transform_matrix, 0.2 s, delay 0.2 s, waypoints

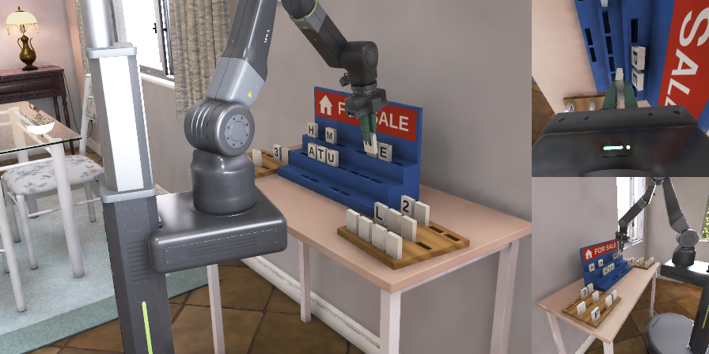R 517 160 977, 15 4 -99, 95 25 16, 11. Base. Camera -203 -1191 1391, 28 90 -33, 95 -31 -5
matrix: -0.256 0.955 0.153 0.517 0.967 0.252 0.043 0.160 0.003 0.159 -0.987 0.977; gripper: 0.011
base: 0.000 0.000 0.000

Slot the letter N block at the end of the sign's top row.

matrix: -0.247 0.953 0.175 0.552 0.969 0.243 0.046 0.110 0.001 0.181 -0.983 0.979; gripper: 0.000
base: 0.000 -0.001 0.000
